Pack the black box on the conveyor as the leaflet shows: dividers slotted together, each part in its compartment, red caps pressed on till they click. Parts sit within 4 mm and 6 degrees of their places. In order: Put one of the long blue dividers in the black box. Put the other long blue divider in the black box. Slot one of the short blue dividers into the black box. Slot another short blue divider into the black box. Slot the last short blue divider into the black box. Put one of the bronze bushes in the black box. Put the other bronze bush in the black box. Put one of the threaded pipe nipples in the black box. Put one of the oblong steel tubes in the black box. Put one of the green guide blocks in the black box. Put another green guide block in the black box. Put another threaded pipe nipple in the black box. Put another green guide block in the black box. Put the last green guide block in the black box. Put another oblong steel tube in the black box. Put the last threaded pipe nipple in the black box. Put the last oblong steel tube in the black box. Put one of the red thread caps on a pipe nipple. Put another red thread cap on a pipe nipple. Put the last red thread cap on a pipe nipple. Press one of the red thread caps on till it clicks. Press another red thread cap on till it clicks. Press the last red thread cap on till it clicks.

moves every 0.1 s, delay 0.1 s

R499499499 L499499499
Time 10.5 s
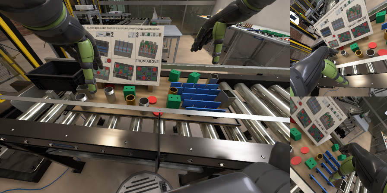C544 R551532338500600500481500598096t515488623i521606624m504606625r487607622l472604602e612525285 L464536308501600499520499402096t515512623i521394624m504394625r487393622l472396602e396502264 E488544

E510501
E534505
E563509
E581512
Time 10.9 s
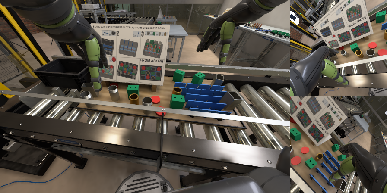C545 R559532334500600500488500599096t515488623i521606624m504606625r487607622l472604602e616525277 L470535310501600499513499401096t515512623i521394624m504394625r487393622l472396602e399502271 E492544

E577511
E552507
hold
hold
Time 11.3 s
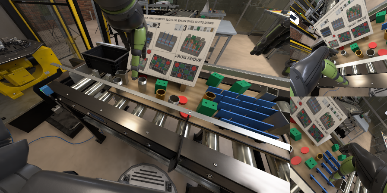C547 R585531313500600500516500599096t515488623i521606624m504606625r487607622l472604602e624524242 L493535315500600499485499401096t515512623i521394624m504394625r487393622l472396602e414501297 E508547

hold
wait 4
Lr500502500
Li501500500m501500500r500520501l501508504
Li502500500r501552487l503537506
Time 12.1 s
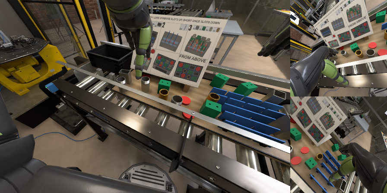C547 R588531310500600500519500598096t515488623i521606624m504606625r487607622l472604602e624524238 L496535315500600499481499402096t515512623i521394624m504394625r488394622l472396602e417501300 E510547

Lm502500500r502563458l507561486
Li502500500r502544447l506556457
Lr502516459l505528452
Lr501502485l501504470
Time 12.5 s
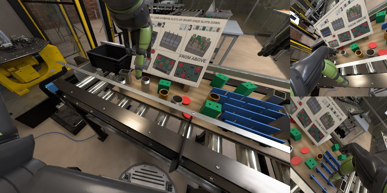C547 R588531310500600500519500598096t515488623i521606624m504606625r487607622l472604602e624524238 L496535315500600499481499402096t515512623i523395624m506394625r489459585l478456591e417501300 E510547

Lr500500498l500499491
Lr500500498
R499496500e500497500 L499496500r500499497l500500499e500497500
R499490500e500491500 L499491500e500492500
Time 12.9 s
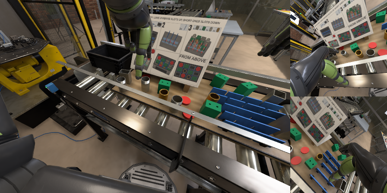C547 R588531310500600500519500598096t515488623i521606624m504606625r487607622l472604602e624524238 L496535315500600499481499402096t515512623i524395624m506394625r490460569l479461561e417501300 E510547

R498484499e500485500 L499485499r500500498l500500499e500485500
R498479499e500481500 L498480499e500481500
R499475499e499478501 L498475499e500478499
R499473500e499477501 L499474500e501478499
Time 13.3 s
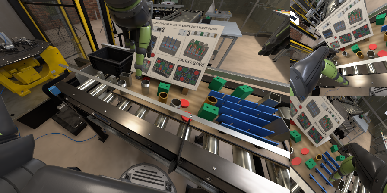C547 R588531310500600500519500598096t515488623i521606624m504606625r487607622l472604602e624524238 L496534315500600499481499402096t515512623i524395624m506394625r490460567l479461560e417501300 E510547

R499475499e499478501 L499476499e501479500
R499478499e500480500 L499479499e500480500
R499481499e500481500 L499481499e500480500
R498479500e500480500 L499479500e500480500
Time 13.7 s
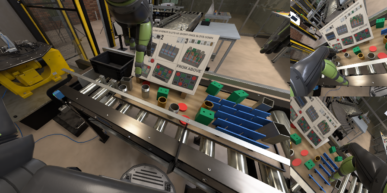C547 R588529310500600500519500598096t515488623i521606624m504606625r487607622l472604602e624524238 L496533315500600499481499402096t515512623i524395624m506394625r490460566l479461560e417502299 E510547

R498480499e500480500 L499480499e500480500
R498479499e500480500 L498479499e500480500
R499480499e500481500 L498480499e499481501
R499478499e500480500 L498479499e500480501
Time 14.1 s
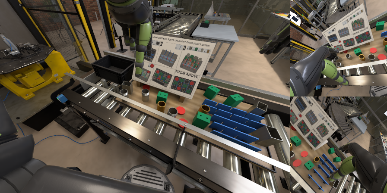C547 R588529310500600500519500598096t515488623i521606624m504606625r487607622l472604602e624524238 L496533315500600499481499402096t515512623i524395624m506394625r490460566l479461560e417502299 E510547

R499477499e500479500 L499478499e500479500
R499478499e500479500 L499479499e500479500
R498479499e500479500 L499479499e500479500
R498479499e500479500 L498479499e500479500
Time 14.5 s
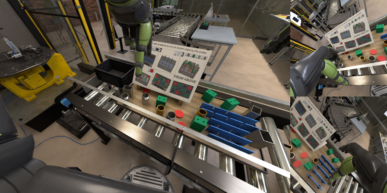C547 R588529310500600500519500598096t515488623i521606624m504606625r487607622l472604602e624523238 L496533315500600499481499402096t515512623i524395624m506394625r490460566l479461560e417501299 E510547

R498478499e500479500 L498478499e500479500
R499479498e501480499 L498480499e499479500
R499484498e502483498 L499485499e499481501
R499491499e501490499 L499492498e499489501
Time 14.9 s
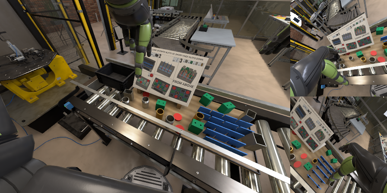C547 R588530310500600500519500598096t515488623i521606624m504606625r487607622l472604602e624525238 L496534315500600499481499402096t515512623i524395624m506394625r490460566l479461560e417502299 E510547

hold
R498499499 L498499499
hold
hold
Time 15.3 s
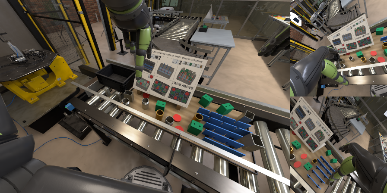C547 R588531310500600500519500598096t515488623i521606624m504606625r487607622l472604602e624524238 L496535315500600499481499402096t515512623i524395624m506394625r490460566l479461560e416501299 E510547

hold
B500499497
B502496487
B504492473
B507488458
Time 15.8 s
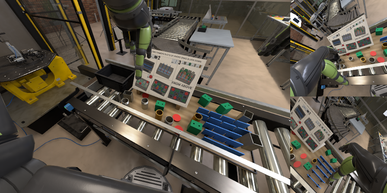C547 R588531310501600500519500598096t515488623i521606624m504606625r487607622l472604602e625524238 L496535315501600499481499402096t515512623i524395624m506394625r490460566l479461560e417501299 E510547

B508484445
B509481436
B510479430
B511478427
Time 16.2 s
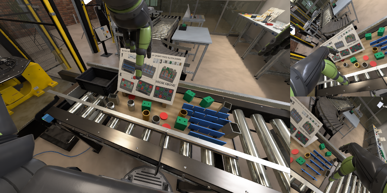C547 R588531310501600500519500598096t515488623i521606624m504606625r487607622l472604602e625524237 L496535315501600499481499402096t515512623i524395624m506394625r490460566l479461560e417501299 E510547

B510479429
B509481434
B508484443
B507486454
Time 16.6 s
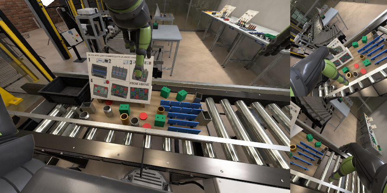C547 R588531310500600500519500598096t515488623i521606624m504606625r487607622l472604602e623524237 L496535315500600499481499402096t515512623i524395624m506394625r490460566l479461560e416501299 E510547

B505490468
B503495483
hold
hold
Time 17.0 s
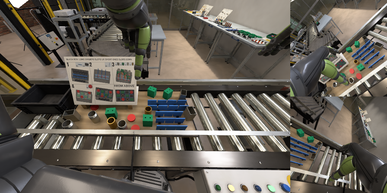C547 R587531310500600500519500598096t515488623i521606624m504606625r487607622l472604602e623524238 L496535315500600499481499402096t515512623i524395624m506394625r490460566l479461560e415501299 E510547

hold
hold
hold
L503505503t500494501i500509501m500507500
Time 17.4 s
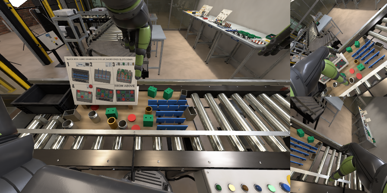C547 R588531310501600500519500598096t515488623i521606624m504606625r487607622l472604602e625524238 L496535315501600499481499402096t515512623i524395624m506394625r490460566l479461560e417501299 E510547

R499499499 L505513507500499500500t500488501i500515501m500512500
L509524513t500488501i500514501m500512500
L513533519500498500500t500487500i500511500m500512500
L516539522501498500500t500488500i500511500m500512500
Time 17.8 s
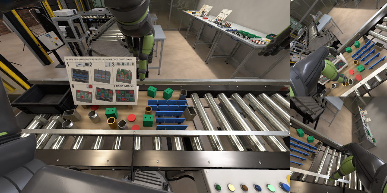C547 R588531310500600500519500598096t515488623i521606624m504606625r487607622l472604602e624524238 L499540318500600499482499402081t515502624i524408626m506404625r490460566l479461560e418503302 E510547

L518541523501497500500t500487500i500511500m500512500
L519542524t500487500i500511500m500512500e520515517
L518542524501498500500t500488500i500512500m500512500e521515516
L517541523501498500500t500490500i500512500m500512500e521518516
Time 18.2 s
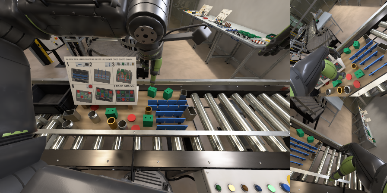C547 R588531310500600500519500598096t515488623i521606624m504606625r487607622l472604602e624524238 L507558328500600499486499401053t515487624i524421626m506418625r490460566l479461560e427509310 E510547

L517541523501497499500t500491500i500513500m500512500e522520516
L517541523501497499500t500491500i500506500m500511500e523522515
L518541524t500491500i500505500m500505500e524523514
L518542525501498500500t500497500m500504500e525525513
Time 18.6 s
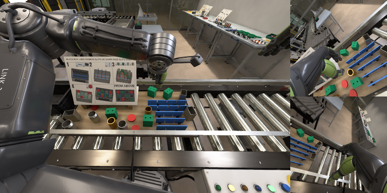C547 R587531310500600500519500598096t515488623i521606624m504606625r487607622l472604602e624524238 L515576338500600499490499401027t515476624i524435626m506433626r490460566l479461560e436518316 E510547

L518541524501497500500t500496500e526525511
L518540524501497500500t500496499i499503499m500504499r500500499e526526509
L518540524501498499500t500498500i500500499m500501500r500500499e526528508
L518541524501498499500r500500499e526529506
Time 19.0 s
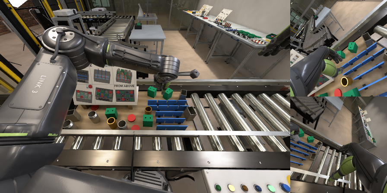C547 R587531310500600500519500598096t515488623i521606624m504606625r487607622l472604602e624524237 L524595349499600499493499400018t515470624i524437626m506437625r490460566l479461560e447528321 E510547

L517541523501497500500i500499500r500500501e527531504
R498499499 L514540519e525530502
L510538515501499499500e520528501
L505530509501499499500e513522500
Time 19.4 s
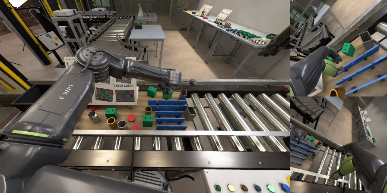C547 R587531310500600500519500598096t515488623i521606624m504606625r487607622l472604602e624524237 L532613358499600499497499400017t515469624i523437625m506438625r490460566l479461560e458541322 E510547

L501519503e507515500
L499509500e505508500
hold
hold
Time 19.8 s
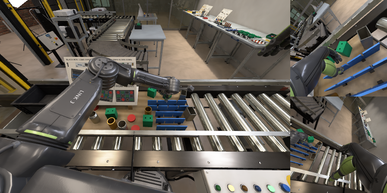C547 R587531309500600500519500598096t515488623i521606624m504606625r487607622l472604602e624524237 L534624361499600499498499400017t515470624i523437625m506438625r490460567l479461560e461548322 E510547

hold
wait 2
L498498499
L497497498
hold
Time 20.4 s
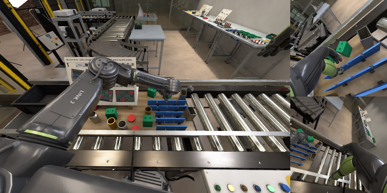C547 R587532310500600500519500598096t515488623i521606624m504606625r487607622l472604602e624524237 L534624361500600500498500400017t515470624i523437625m506438625r490460567l479461560e461548322 E510547

hold
hold
L499504499
L498509499499500499500
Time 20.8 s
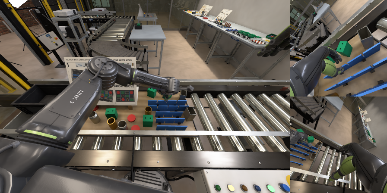C547 R587531310500600500519500598096t515488623i521606624m504606625r487607622l472604602e624524237 L533623361500600500498500400017t515470624i523437625m506438625r490460567l479461560e461548323 E510547

L498514498
L498515499
L498512499
L498506499
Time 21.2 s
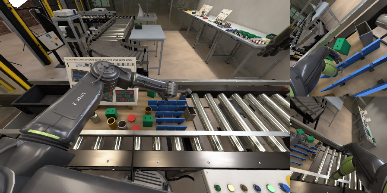C547 R587531310500600500519500598096t515488623i521606624m504606625r487607622l472604602e624524237 L533630361500600499498499400017t515470624i523437625m506438625r490460567l479461560e461552323 E510547

hold
hold
L499499499t500494500i500504500m500505500
hold
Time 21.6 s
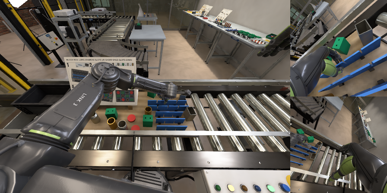C547 R587531310500600500519500598096t515488623i521606624m504606625r487607622l472604602e624524237 L533631360501600499498499400017t515470624i523437625m506438625r490460567l479461560e461553323 E510547

Li500504500m500505500
Lt500495500i500504500m500506500
Lt500495500i500504500m500505500
Lt500495500i500504500m500506500
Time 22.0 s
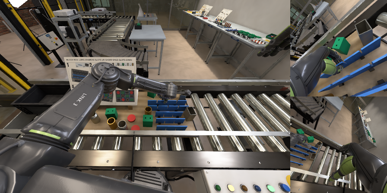C547 R587531310500600500519500598096t515488623i521606624m504606625r487607622l472604602e624524237 L533631360501600499498499400006t515463625i523442625m506443626r490460567l479461560e461553323 E510547

Lt500500499i500505500m500501499
Li500505500m500500499
Lt500492498i500501499m500504498r500500499
Lt501485496i499502498m500506497r500500497l500500498
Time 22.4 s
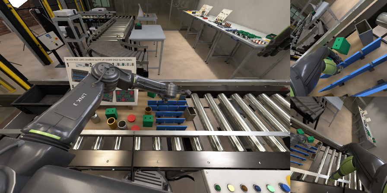C547 R587531310500600500519500598096t515488623i521606624m504606625r487607622l472604602e624524237 L533631360501600499498499400003t515464625i524447626m506445626r490460567l479461560e461553323 E510547

Lt502481495i499503498m500508497l501500497
Lt502484495i499505498r500500497
Lt501485495i499506498m499509496r500500497l501499497
Lt501486495i498507497r500500497
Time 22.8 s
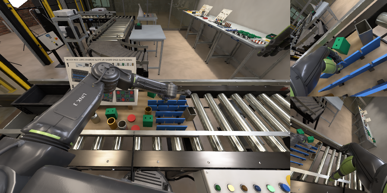C547 R587531310500600500519500598096t515488623i521606624m504606625r487607622l472604602e624524237 L533631360500600499498499400000t516460625i524445625m507445626r490460563l479461557e461553323 E510547

Lr500500497l500500498
Lr500500497l500500498
hold
Li499506498r500499497l500499498
L499499499
hold
Lr499499498l500499498
